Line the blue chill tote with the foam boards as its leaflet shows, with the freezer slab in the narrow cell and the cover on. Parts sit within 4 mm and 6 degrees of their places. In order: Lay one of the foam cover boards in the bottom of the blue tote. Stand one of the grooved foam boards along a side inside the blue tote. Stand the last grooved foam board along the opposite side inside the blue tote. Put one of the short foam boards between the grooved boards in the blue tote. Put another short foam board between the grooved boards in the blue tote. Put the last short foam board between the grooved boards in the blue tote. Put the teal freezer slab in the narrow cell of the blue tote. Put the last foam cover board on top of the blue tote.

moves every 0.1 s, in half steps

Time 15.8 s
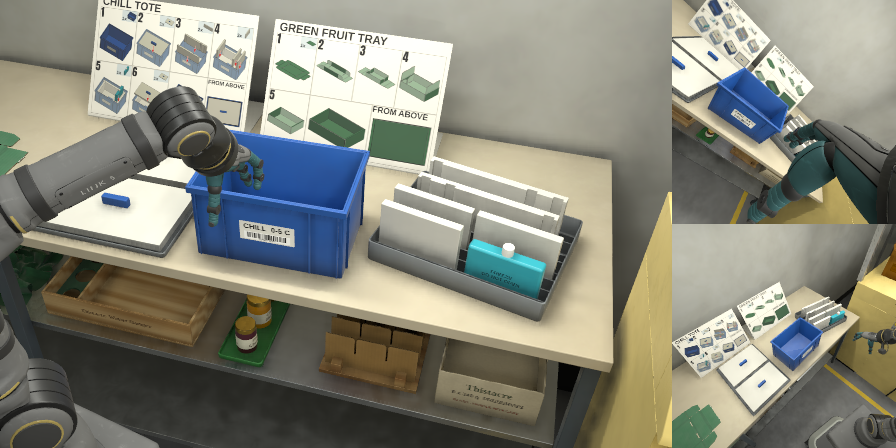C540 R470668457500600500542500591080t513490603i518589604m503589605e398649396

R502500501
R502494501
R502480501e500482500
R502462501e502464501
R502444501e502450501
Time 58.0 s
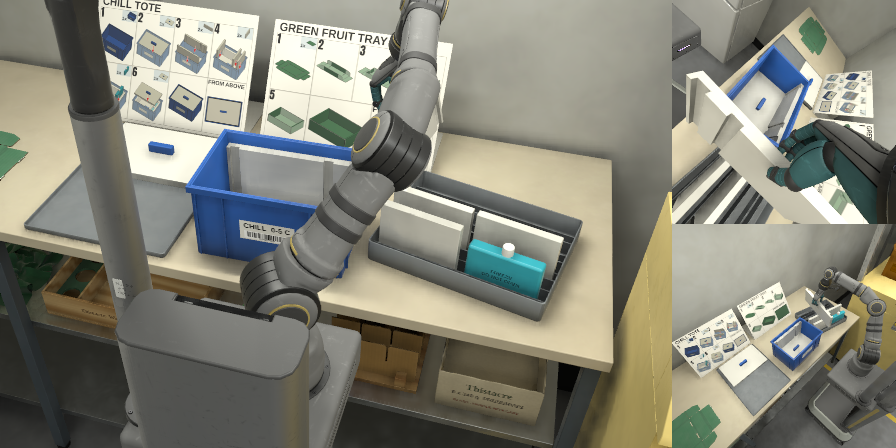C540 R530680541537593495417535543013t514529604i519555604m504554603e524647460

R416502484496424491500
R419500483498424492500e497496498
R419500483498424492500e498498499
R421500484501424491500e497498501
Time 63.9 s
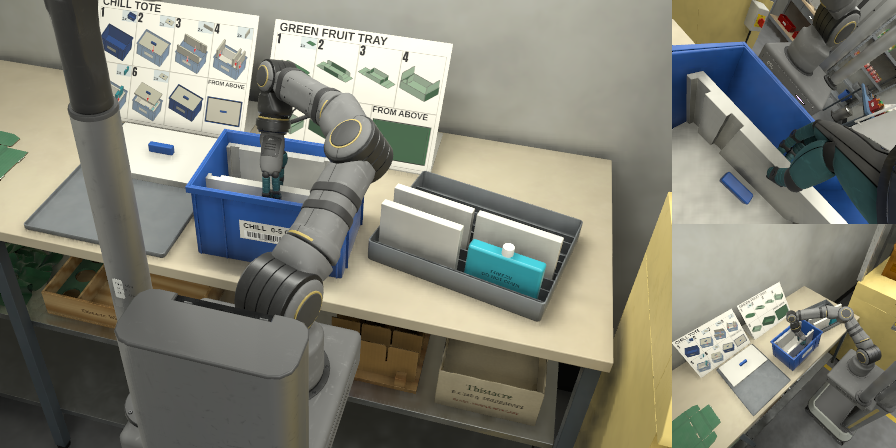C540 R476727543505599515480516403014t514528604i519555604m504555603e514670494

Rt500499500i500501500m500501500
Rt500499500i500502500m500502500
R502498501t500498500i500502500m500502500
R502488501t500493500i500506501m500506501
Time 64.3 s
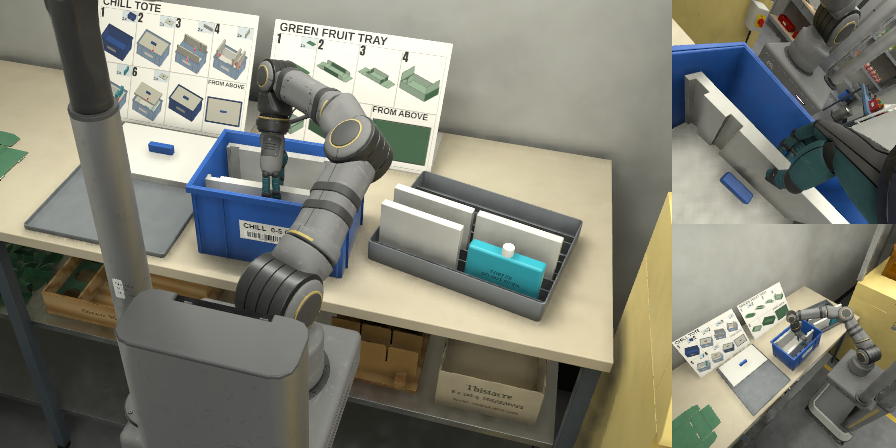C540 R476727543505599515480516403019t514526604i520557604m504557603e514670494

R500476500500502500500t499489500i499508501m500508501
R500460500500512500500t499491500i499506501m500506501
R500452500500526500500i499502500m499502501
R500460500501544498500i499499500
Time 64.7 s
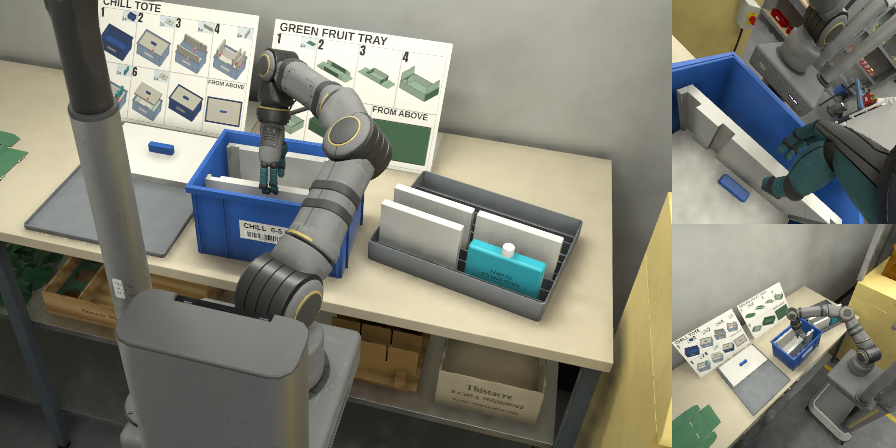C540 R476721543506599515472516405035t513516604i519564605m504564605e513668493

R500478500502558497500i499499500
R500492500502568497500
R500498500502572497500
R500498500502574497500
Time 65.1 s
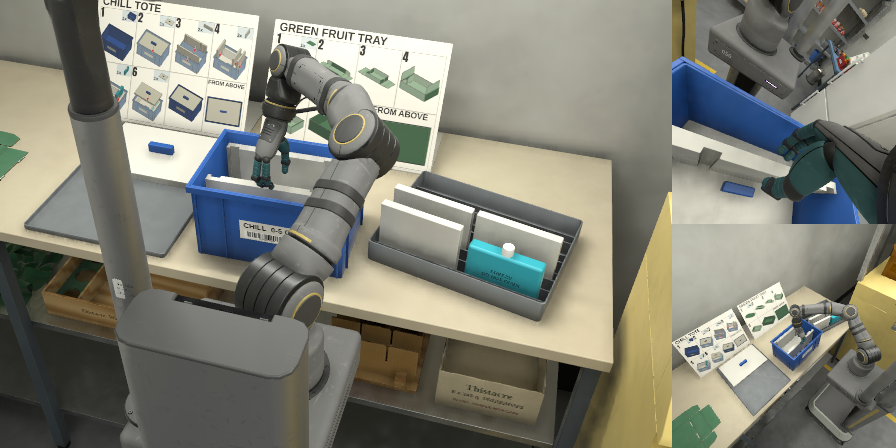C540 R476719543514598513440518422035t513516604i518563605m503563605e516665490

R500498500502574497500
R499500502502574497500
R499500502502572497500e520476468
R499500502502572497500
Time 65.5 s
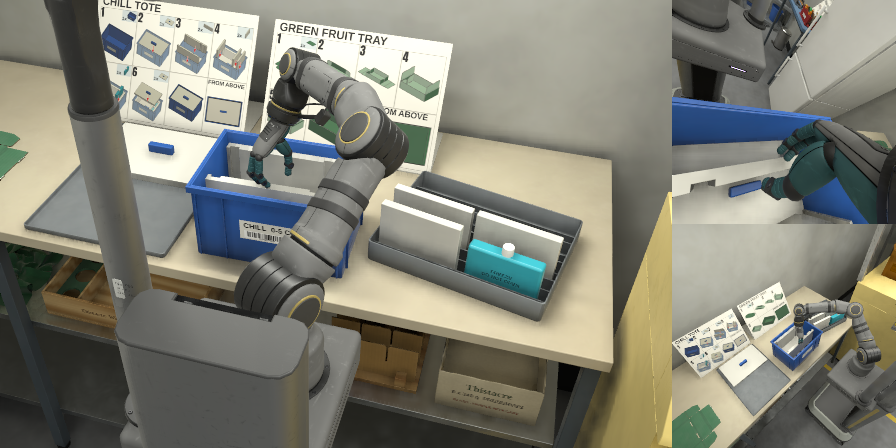C540 R476719543520598506414521454035t513516604i518563605m503563605e518660484

R500498500501572498500
R500500500501574498500
R502500501499574497500
R501500503500574496500
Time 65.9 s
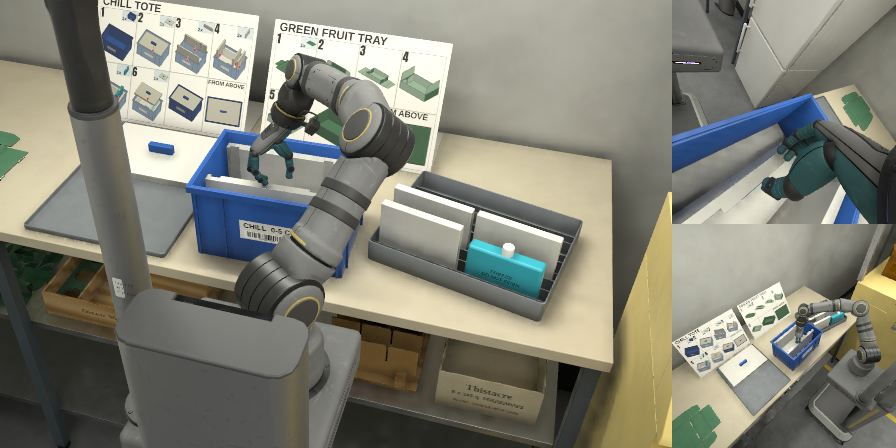C540 R476719543523597497403523493035t513516604i518563605m503563605e520655479

R501500503500572496500
R501500503500572496500
R502500501500572496500
R502500501499574497500
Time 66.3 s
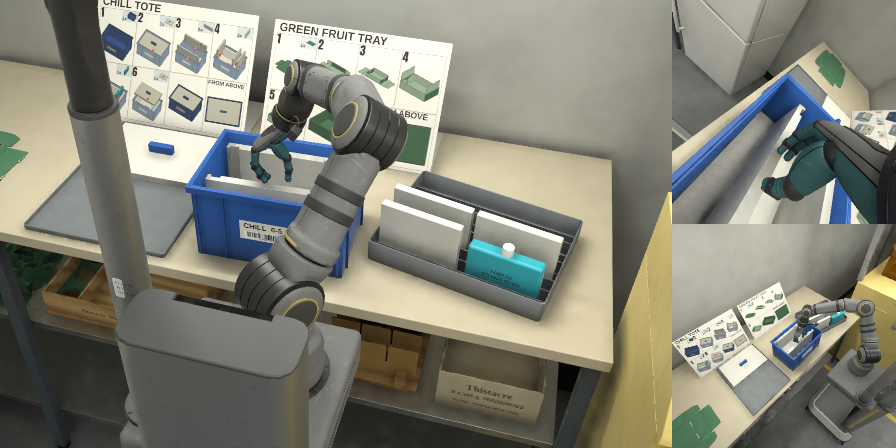C540 R476719543523597488409526533035t513516604i518563605m503563605e517649473

R501498503499574497500
R502498504499574497500
R503498502498572496500
R503500502498572496500
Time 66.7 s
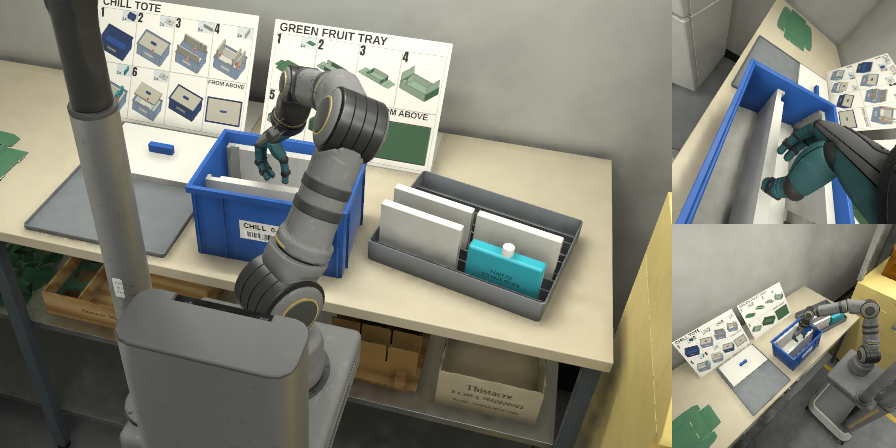C540 R476719543518596478431528567035t513516604i518563605m503563605e510642468

R502500501498572496500
R502500501499574495500
R502500501499574495500
R503500502498574496500
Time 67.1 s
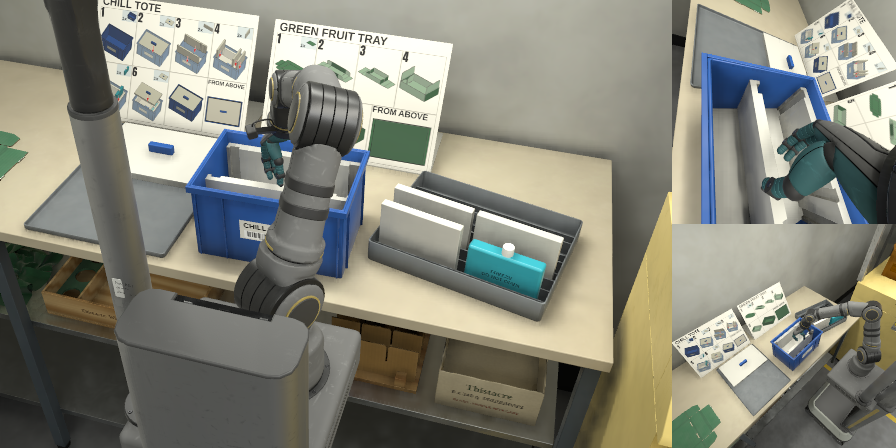C540 R475720543509595471465530588035t513516604i518563605m503563605e501638464

R503498502499574497500
R504498500498572496500
R504500500498572496500
R502500501498562496500
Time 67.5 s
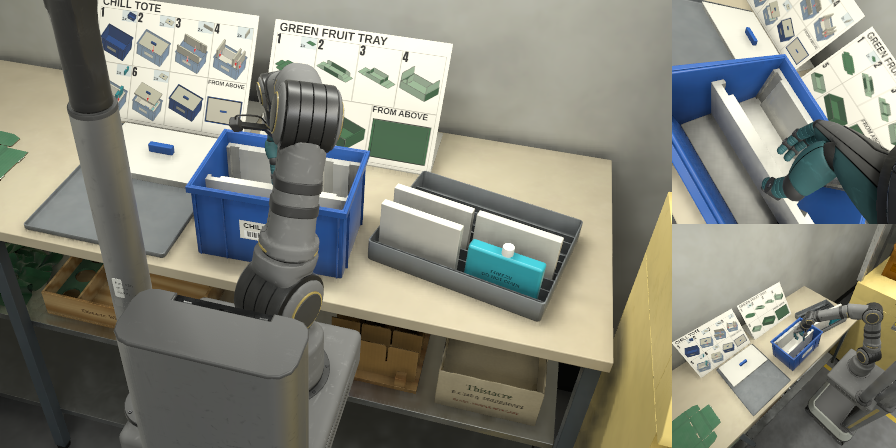C540 R476720543499595468503532595035t513516604i518563605m503563605e495636463

R502500501498548499500
R502498501500530500500
hold
hold
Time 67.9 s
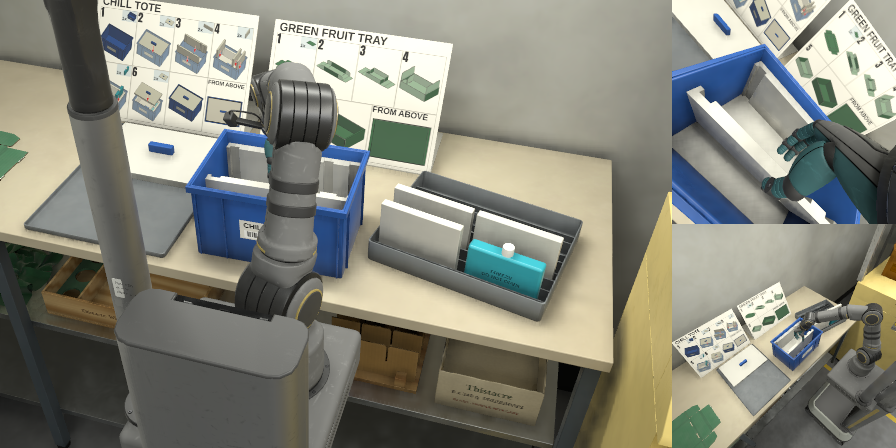C540 R476720543493595468520532593035t513516604i518563605m503563605e494636463

hold
hold
R502516501
R502532501498498499500
R502544501
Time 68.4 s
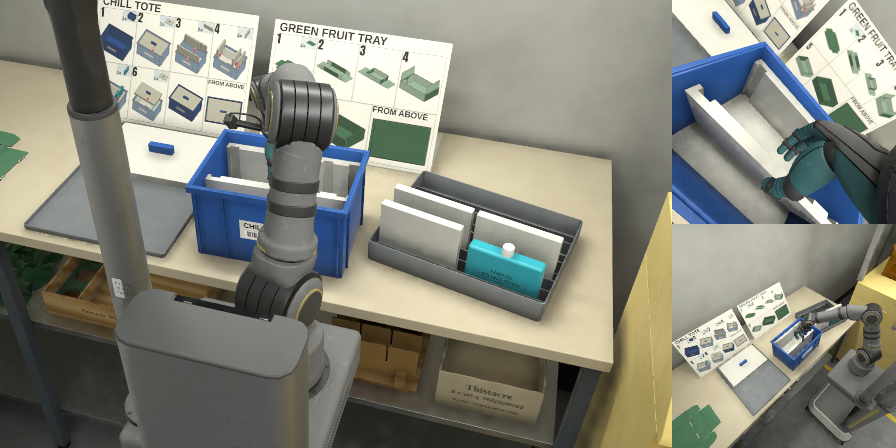C540 R476722543494595468520532593035t513516604i518563605m503563605e494637464

R500542500
R502528501
R501516498
hold
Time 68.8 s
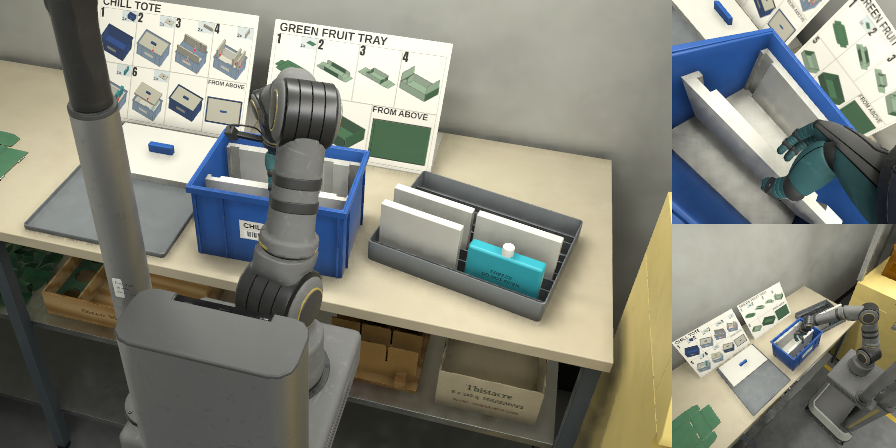C540 R476727543494594468519533592035t513516604i518563605m503563605e495638466

hold
R502498501
R502498501
Rt500510501i501495501m500495502
Rt501514499i501490498m500490497
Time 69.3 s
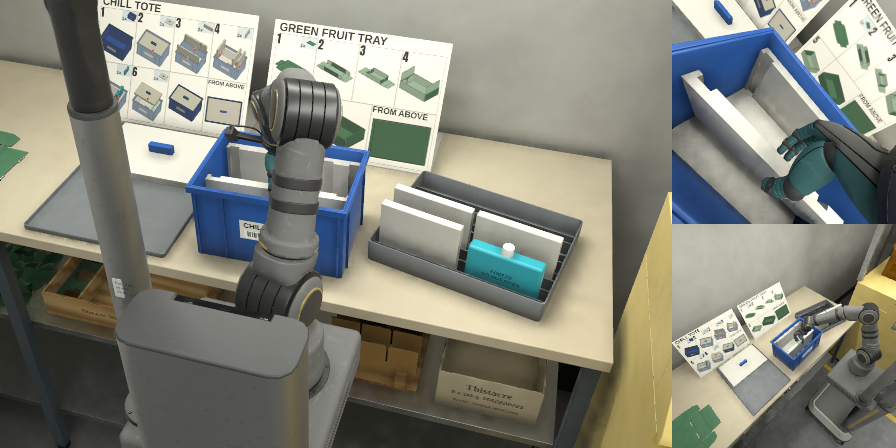C540 R476727543494594468519533592033t513517605i518562606m503563606e495638466

Rt501516498i501490498m500490497
Rt502518495i500490497m500490496
Rt502517495i500490497m501491496
Rt501517495m501491496
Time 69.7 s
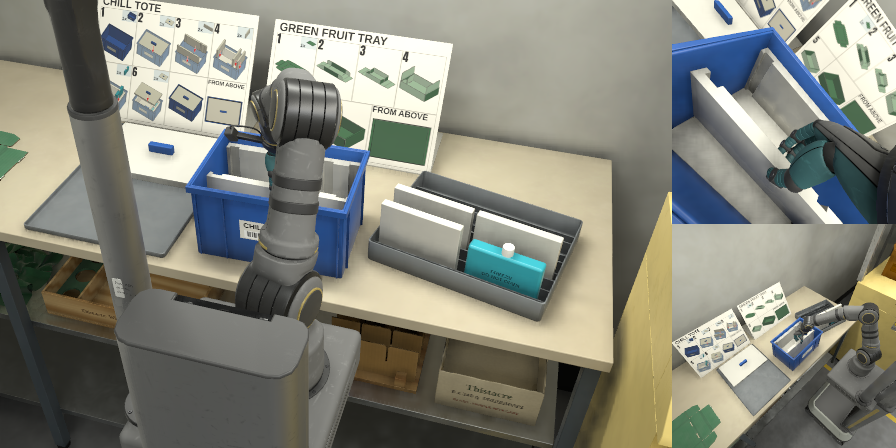C540 R476727543494594468519533592014t514528604i519555604m503554603e495638466

Rt500518494
hold
hold
hold
R502494501
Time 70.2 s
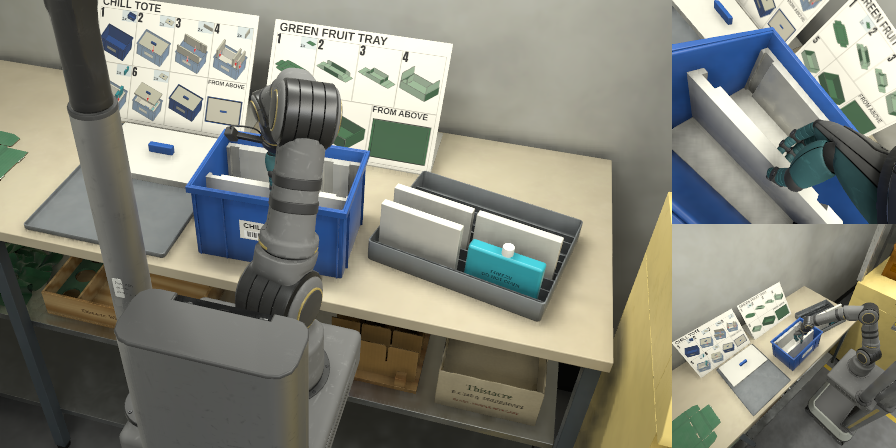C540 R476727543494594468519533592013t514528605i520555604m504554603e495638466

R502486501
R502476501
R500466496502500501500
R498452480504500500500
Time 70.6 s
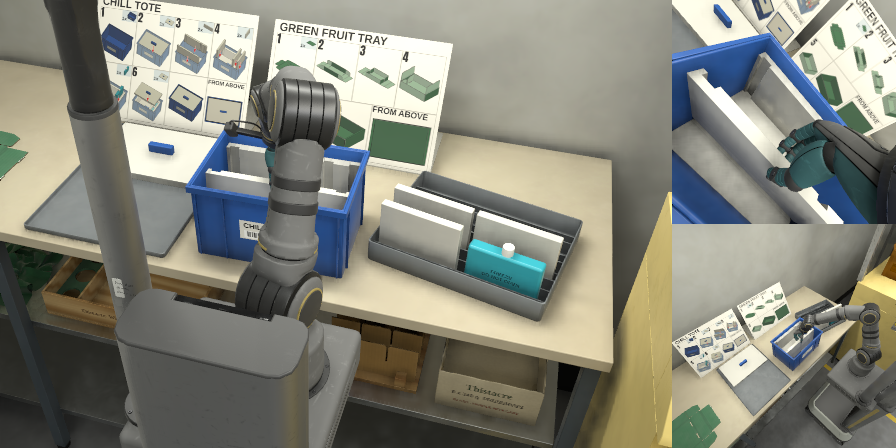C540 R476724543494595468519533593013t514528605i520555604m504554603e494637465

R493444461505500499500
R489452449508500498500
R488468446508500498500
R493484461
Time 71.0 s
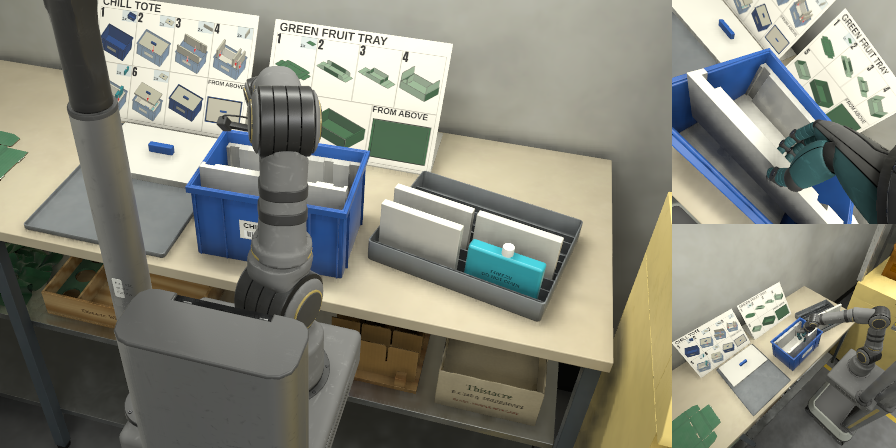C540 R474716536495596472520528594013t514528605i520555604m504554603e488633453

hold
hold
hold
hold
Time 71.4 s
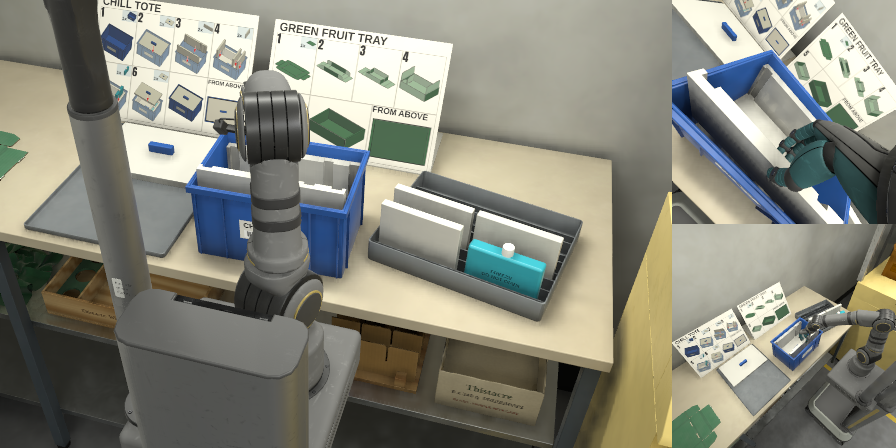C540 R474716534495596473520527594013t514528605i520555604m504554603e485633450

R500502488
R497504477500498500500
R496508472492498502500
R497508475481498505500
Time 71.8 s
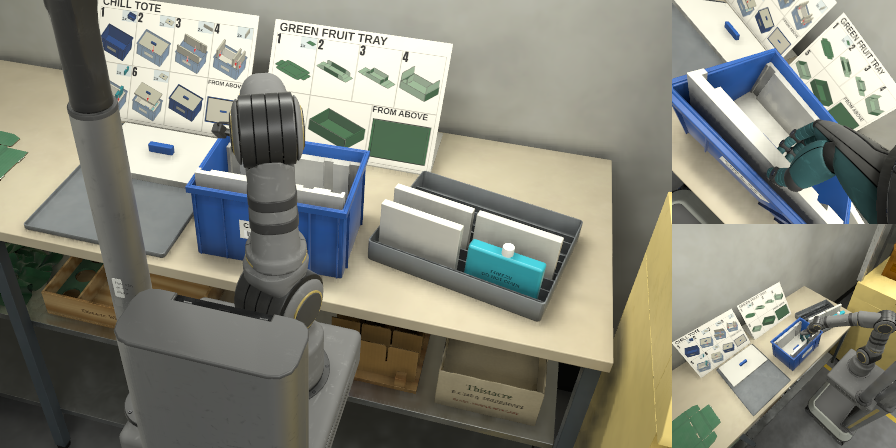C540 R473716531495596473519528594013t514528605i520555604m504554603e484632447

R499508486
R501504494
R502502497495500501500
hold
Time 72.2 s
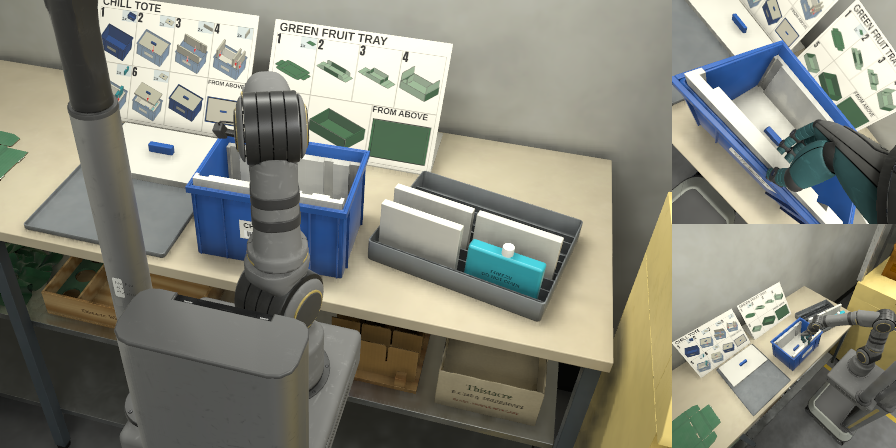C540 R473717529494594466518535592014t514528605i520554604m504554603e485633449

hold
hold
Rt499490500i500499500m500499500
Rt498483501i500499500m500500501
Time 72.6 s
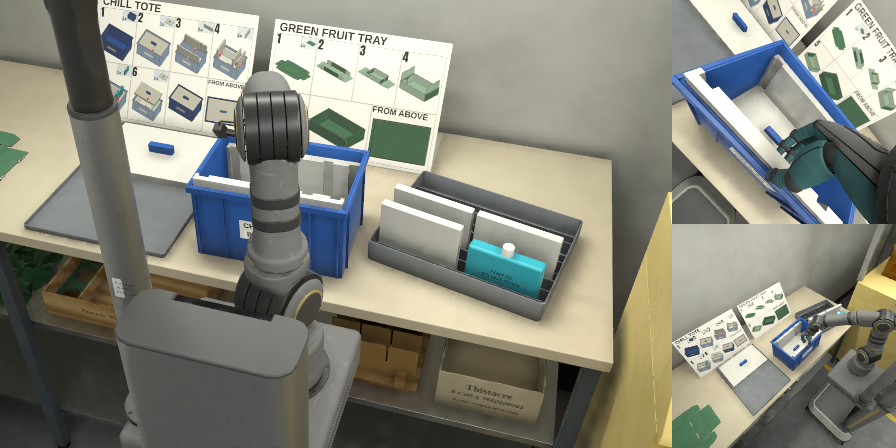C540 R473717529493593465518536592017t514524605i520554604m504554603e485633449

Rt497478501i500499500m500501500
Rt496478500i500500499m500501500
Rt497484499i500500499m500500499
Rt498489499i500499500
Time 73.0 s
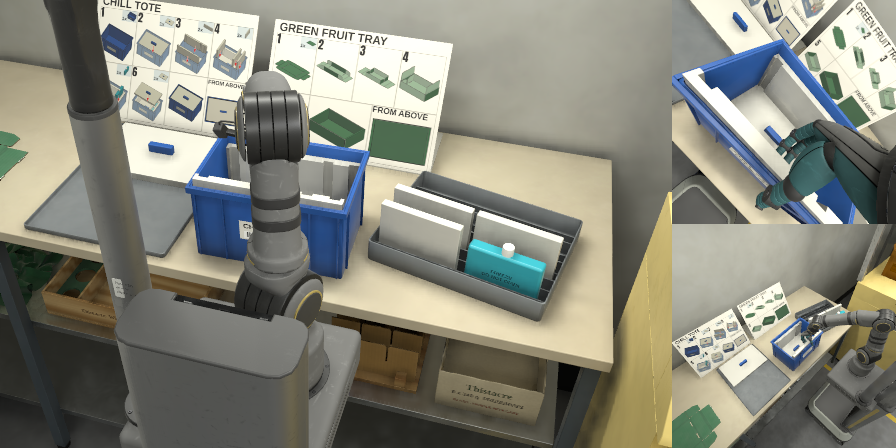C540 R473717529493593465518536591042t510500605i520555604m504555603e485633450

Rt499491499
Rt499493498i500499500
hold
hold
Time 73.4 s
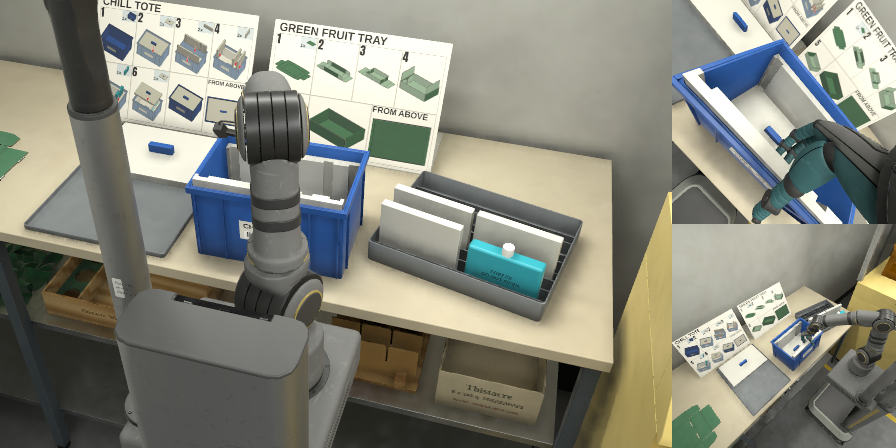C540 R473717529493593465518536591049t509493604i520555604m504555603e485633450

R500508500
R500518500
R500530500
R501540498
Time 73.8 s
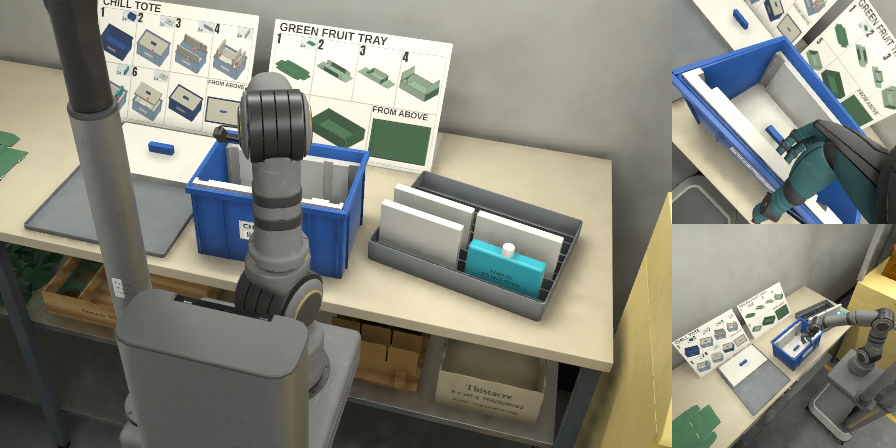C540 R473720529493593465518536591050t509492603i520555604m504555603e486633451

R501542498
R501540498
R500532500
R501522498
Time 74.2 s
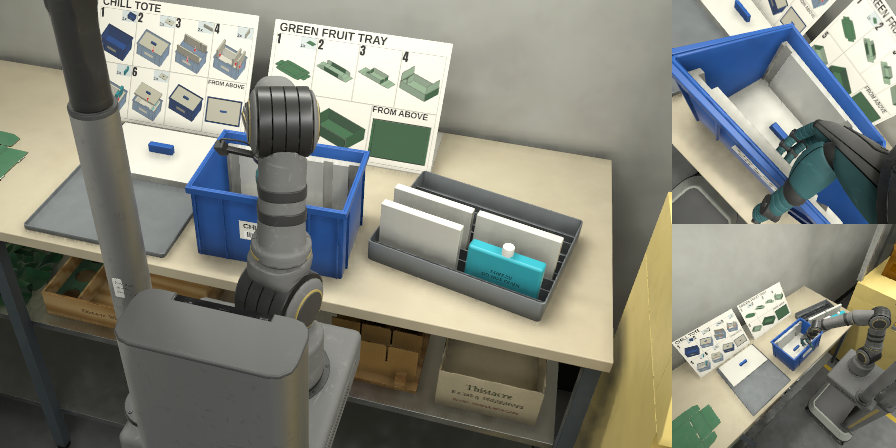C540 R473727529493593465518536591050t509492603i520555604m504555603e488633454

hold
R503504499
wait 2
R503498502t504506501i498505501m500505502
R502488504t504512501
